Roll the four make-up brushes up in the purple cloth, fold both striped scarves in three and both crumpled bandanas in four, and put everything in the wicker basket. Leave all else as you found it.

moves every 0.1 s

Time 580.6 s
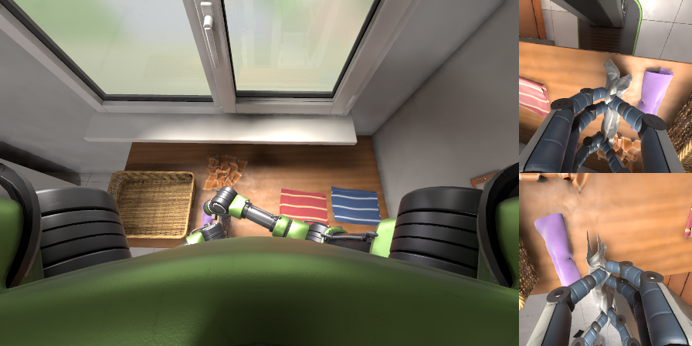C568 R459727292512599495599488499000t500492644i512508645m488505647e547656257 L459727268523597507403523501000t500512645i512493646m488498647e394636225 E500569

R502499500
hold
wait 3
R504501500 L505500499
R508501500 L508501499
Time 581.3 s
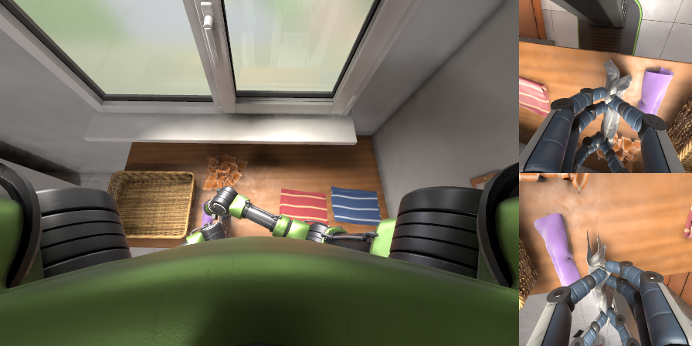C568 R460727292512599495599488500000t500492644i512508645m488505647e547656257 L459727268523597507403523501000t500512645i512493646m488498647e394636226 E500569

R514503500 L514503499
R518504500 L518504499
R521505500 L522505499
R523506499 L523506499
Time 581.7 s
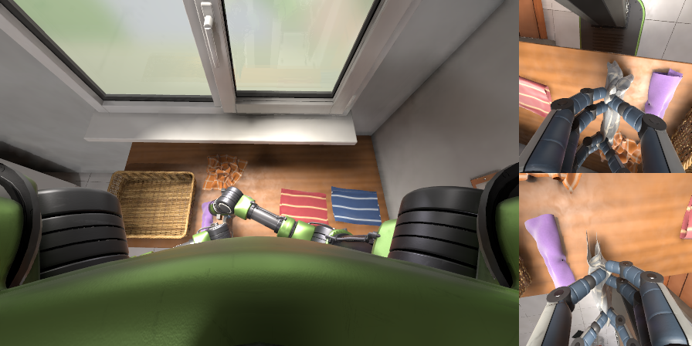C568 R465728292512599495599488499000t500492644i512508645m488505647e552656255 L465728267523597507403523501000t500512645i512493646m488498647e395639233 E500569

R524506499 L524507499500500501500
R524507499 L524507499
R524508500500500501500 L524507499500500501500
R524509500 L524508500500500501500
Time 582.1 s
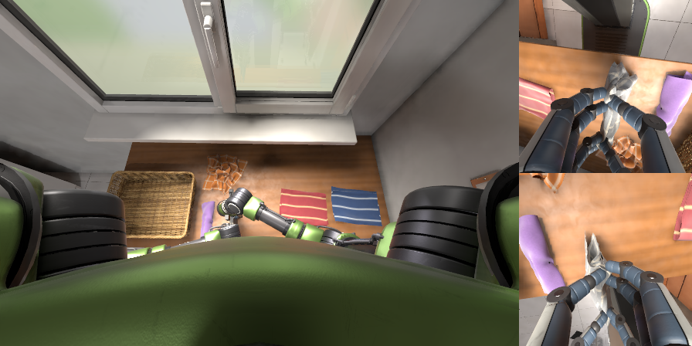C568 R472731291512599495599488500000t500492644i512508645m488505647e557656252 L471730267522597507402522501000t500512645i512493646m488498647e400644240 E500569

R523509500 L523509500500500502500
R521510500 L522510499
R520512499 L520512499
R520514499500500501500 L519514499500500501500
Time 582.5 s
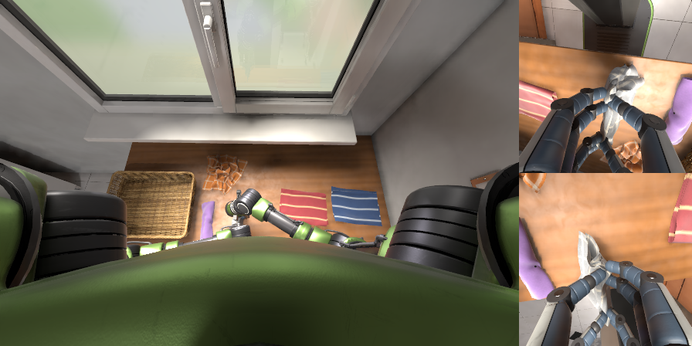C568 R480735291511599494599489500000t500492644i512508645m488505647e562656249 L479734267520598507402520501000t500512645i512493646m488498647e406648244 E500569

R519516499 L519515499500500501500
R519517500 L519516499
R518517500 L518517499500500502500
R518517500 L518517499
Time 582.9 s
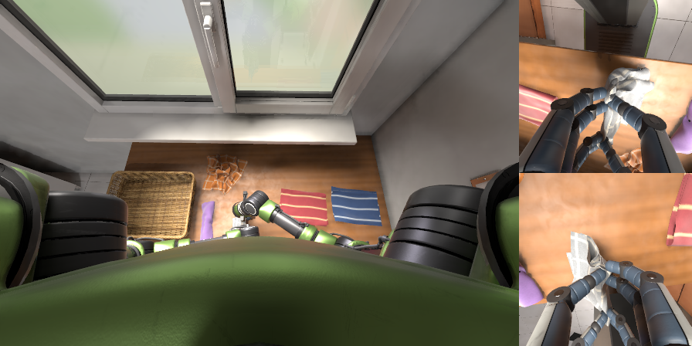C568 R485739291510599494600490500000t500492644i512508645m488505647e564656246 L485739267519598507402519501000t500512645i512493646m488498647e414651247 E500569

R518517499500500501500 L518517499
R518517499 L518517499499500501500
R518517500 L518517499499500502500
R518516500501500501500 L519516500
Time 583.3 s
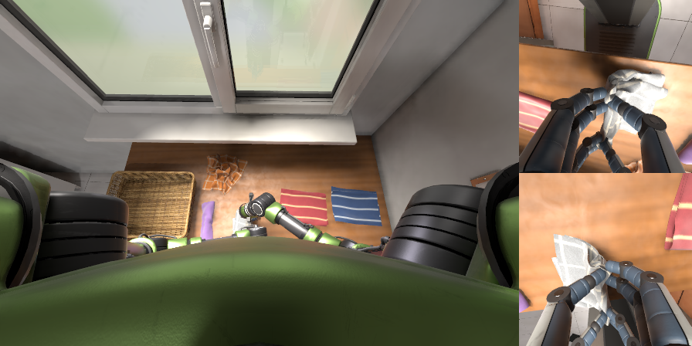C568 R492746291509599494600491500000t500492644i512508645m488505647e566655244 L492746267517598507401517501000t500512645i512493646m488498647e422654249 E500569

R518516500 L519516500500500502500
R518516499 L518516499
R518516500500501501500 L518516499500500502500
R518516499 L517516499500500502500
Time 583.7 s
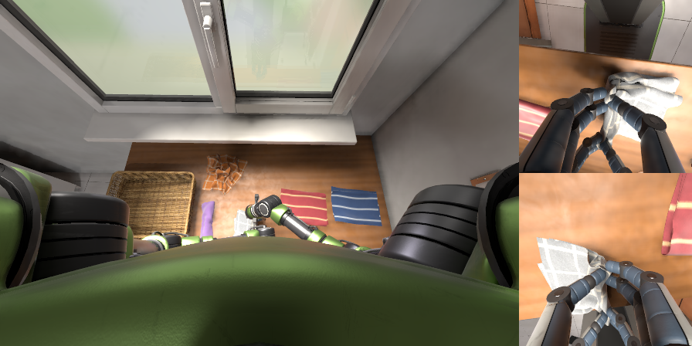C568 R498752291508600495600492500000t500492644i512508645m488505647e567655242 L498752267515599507401515501000t500512645i512493646m488498647e431655251 E500569

R517516500500500501500 L517515499500500502500
R516515499500500501500 L516514499
R513512500 L513511500500500501500
R510508500 L510508500500500501500
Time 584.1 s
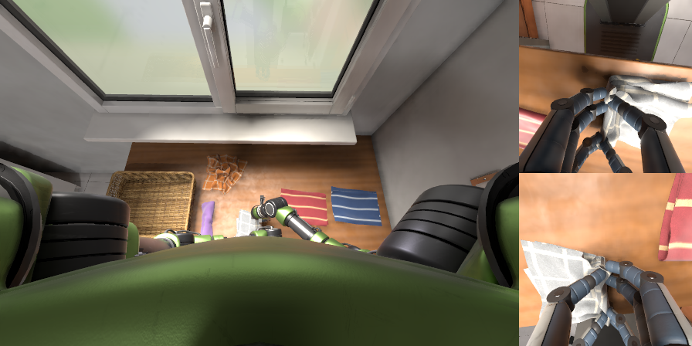C568 R504757291507600494600493499000t500492644i512508645m488505647e567655240 L503757267513599507401513501000t500512645i512493646m488498647e439656253 E500569

R506505500 L506505499
hold
hold
hold
Rt500518491
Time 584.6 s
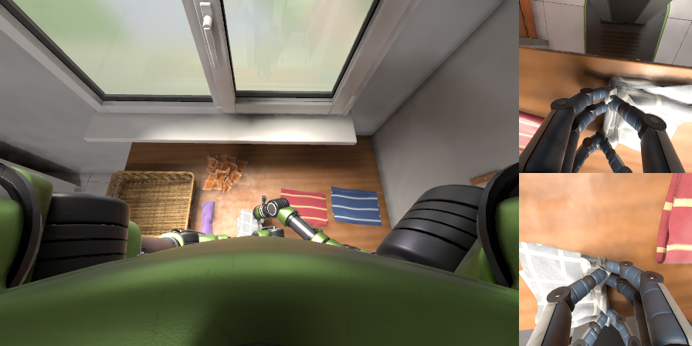C568 R505758291507600494600493499000t500492644i512508645m488505647e567655240 L505758267512599507401512501000t500512645i512493646m488498647e442656253 E500569

R501499500t500509494i500495497m500491494
Rt500493500i500508501m500508499
R502500500t500482502i500516502m500520500
Rt500480503i500518502m500522501
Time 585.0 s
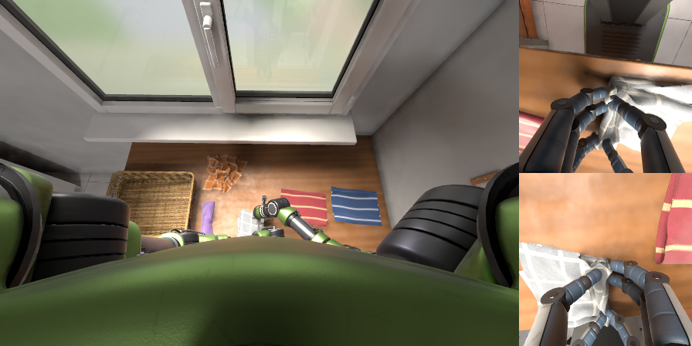C568 R506758291506600494600493499018t500482645i512518646m488516646e567655239 L505758267512599507401512501000t500512645i512493646m488498647e442656253 E500569

R501500499i500512501m500516501
R501500499t500494500m500507500
R501499499
R501499500
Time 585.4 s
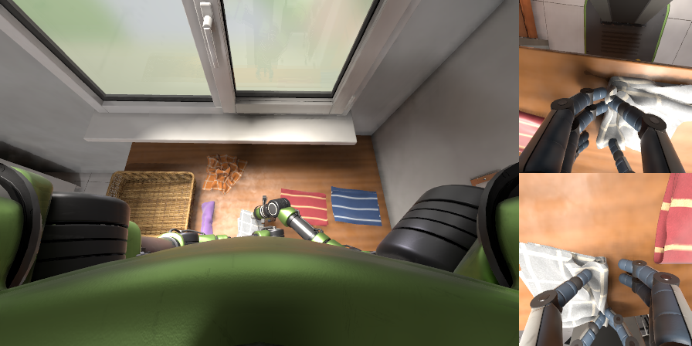C568 R506758291507600494600493499037t500472645i512526647m488526647e567655239 L505758267512599507401512501000t500512645i512493646m488498647e442656253 E500569

R501499500
R501499500
R501498499
hold
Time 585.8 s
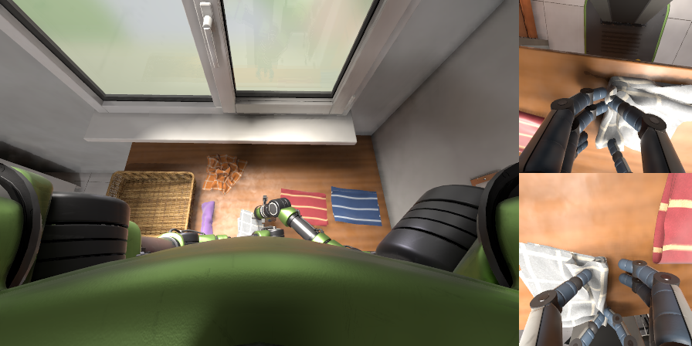C568 R506758291507600494600493499037t500472645i512526647m488526647e567655239 L505758267512599507401512501000t500512645i512493646m488498647e442656253 E500569

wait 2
R500500500
hold
R500498500
R500493500
R499488500500500499500
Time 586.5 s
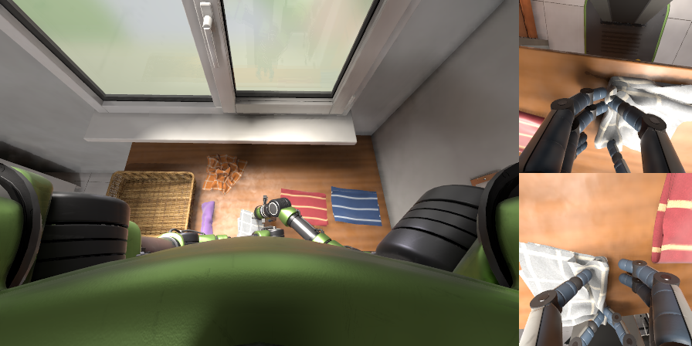C568 R507757291507600494600493499037t500472645i512526647m488526647e567654238 L505758267512599507401512501000t500512645i512493646m488498647e442656253 E500569

R497486501500500498500
R493487503501500497500
R489491506501500497500
R483495509501500497500
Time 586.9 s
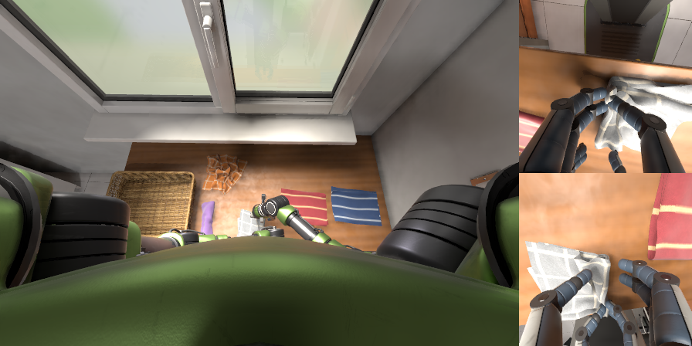C568 R505753292509599495600491499037t500472645i512526647m488526647e568654239 L505758267512599507401512501000t500512645i512493646m488498647e442656253 E500569

R478498511500500497500
R475499513501500497500
R474499514501500497500
R475500513501500497500
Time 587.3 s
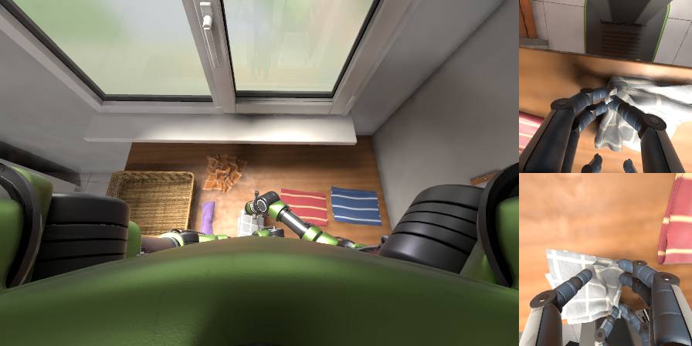C568 R498752296512599496599488499037t500472645i512526647m488526647e563656245 L505758267512599507401512501000t500512645i512493646m488498647e442656253 E500569

R476502512501500497500
R478505511501499497500
R479508509501499497500
R482508508501500497500
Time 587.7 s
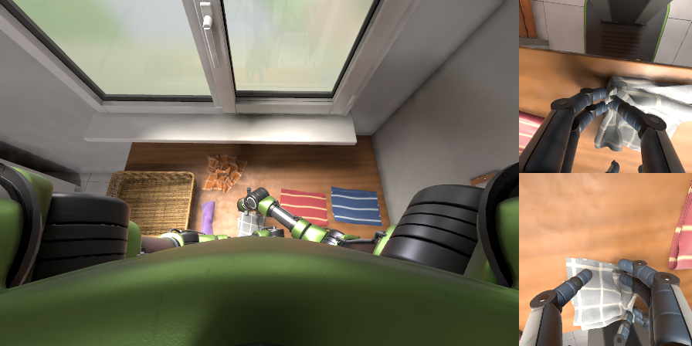C568 R490754301517599497599483500037t500472645i512526647m488526647e556656252 L505758267512599507401512501000t500512645i512493646m488498647e442656253 E500569

R486507506501500497500
R491505503
R495503501
hold
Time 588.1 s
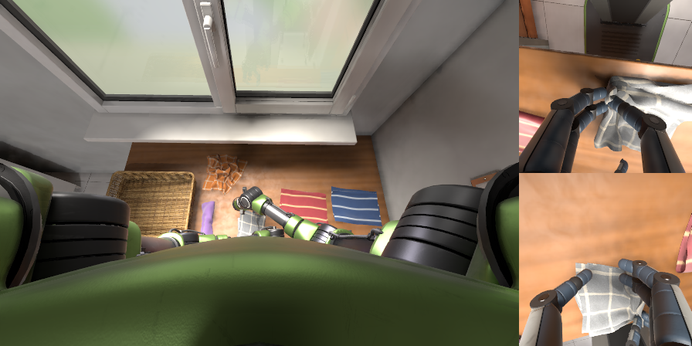C569 R486756302520598498598480499037t500472645i512526647m488526647e551656256 L505758267512599507401512501000t500512645i512493646m488498647e442656253 E500569

hold
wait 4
R499500499
hold
hold
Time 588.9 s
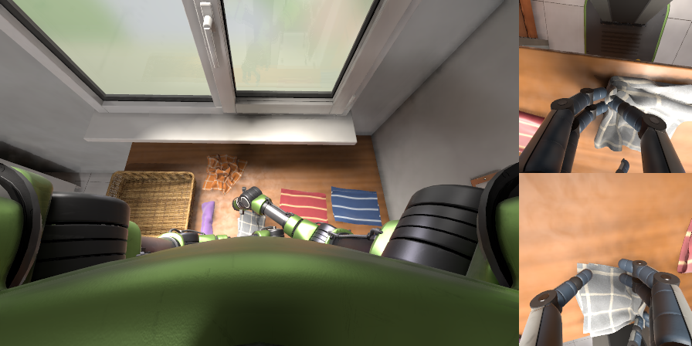C569 R485756302519598498598481499037t500472645i512526647m488526647e551656256 L505758267512599507401512501000t500512645i512493646m488498647e442656253 E500569

hold
R501501499
R502502499500500499500
R503504499500500498500
R504506499500500497500
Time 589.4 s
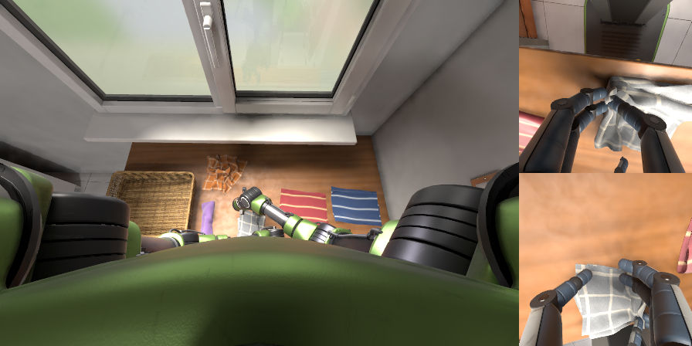C569 R486757302521598498598479499037t500472645i512526647m488526647e550656257 L505758267512599507401512501000t500512645i512493646m488498647e442656253 E500569

R504507498500500496500
R505508498500500496500
R504507498500500496500
R503505498
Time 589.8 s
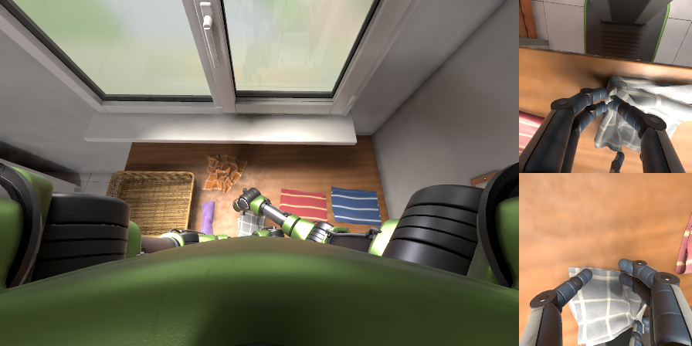C569 R488760302525597498597475499037t500472645i512526647m488526647e549656258 L505758267512599507401512501000t500512645i512493646m488498647e442656253 E500569

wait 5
Rt500501500
hold
hold
hold
R500501500
Rt500499501
hold
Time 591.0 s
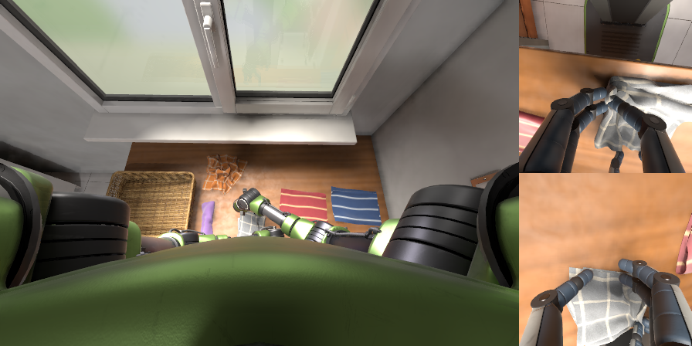C568 R488760302526597498597474499035t500474646i512526647m488526647e548656258 L505758267512599507401512501000t500512645i512493646m488498647e442656253 E500569

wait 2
Rt500498500
R500500499500499499500
R499500498500498499500t500497500
R497500497500496499500
R495501496499495500500
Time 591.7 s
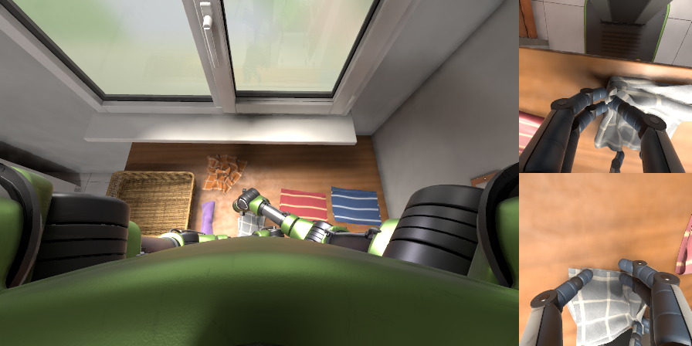C569 R487760301526596498596474502036t500473645i512526647m488526647e548656258 L505758267512599507401512501000t500512645i512493646m488498647e442656253 E500569

R493501495499494500500
R493502494499494500500
R493502494498493500500
R492502494498493500500t500497501
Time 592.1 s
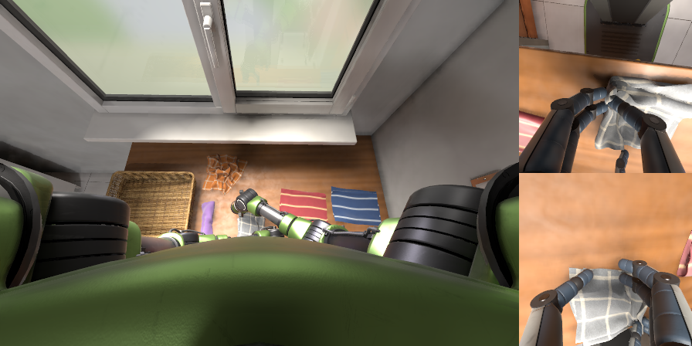C568 R485760300526597499596474508035t500474645i512526647m488526647e546656259 L505758267512599507401512501000t500512645i512493646m488498647e442656253 E500569

R492501494498493500500
R493502494498493500500
R493502494498493500500
R494502494498494499500t500495502
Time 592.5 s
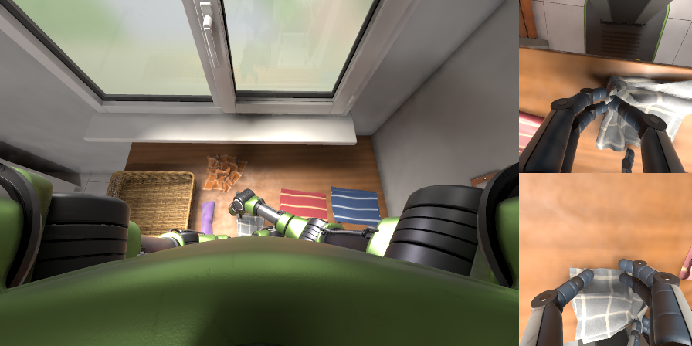C568 R482761298526597499595475517035t500475645i512526647m488526647e544655261 L505758267512599507401512501000t500512645i512493646m488498647e442656253 E500569

R495502495499495499500
R496502496499496499500t500494502
R498502497t500493502
hold
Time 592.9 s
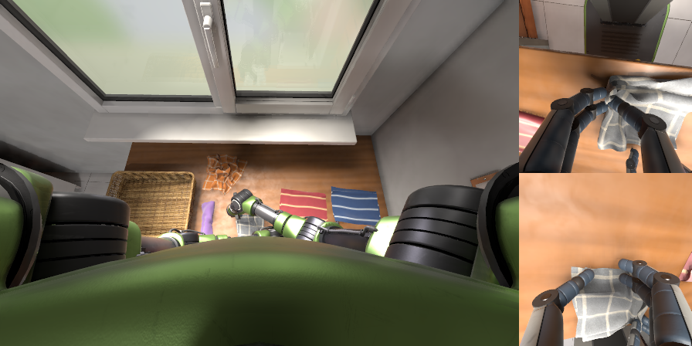C568 R481761297526596499594475522034t500475645i512526647m488526647e542655262 L505758267512599507401512501000t500512645i512493646m488498647e442656253 E500569

Rt500492502
Rt500492501
hold
Rt500491501
R501502499500500500500
R501500499 L502500500t500480490i500513493m500515491
R501495499501500501500 L507500499500500501500t500493495i500501497m500501496
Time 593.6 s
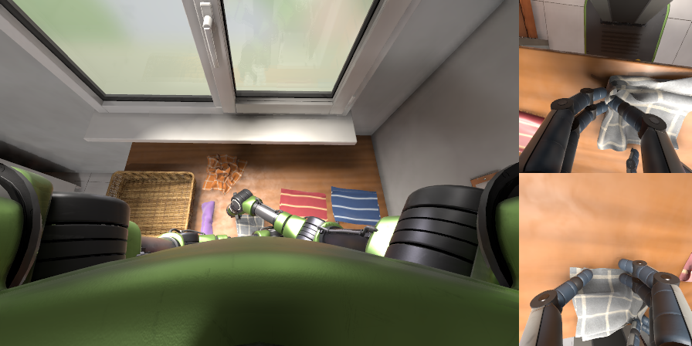C568 R481760297526597499594475523037t500473645i512526647m488526647e542655262 L505758267512599507401512501000t500512645i512493646m488498647e442656253 E500569

R501491500501500502500 L512500499500500502500t500508499i500487500m500484499
R501488502501500504500t500496501 L513500499t500516501i500481501m500478500
R502486504501501505500t500504500 L513501499500500502500t500518502i500482502m500478501
R505487505500501505500t500506499 L511501499500500502500t500510501i500490501m500487501
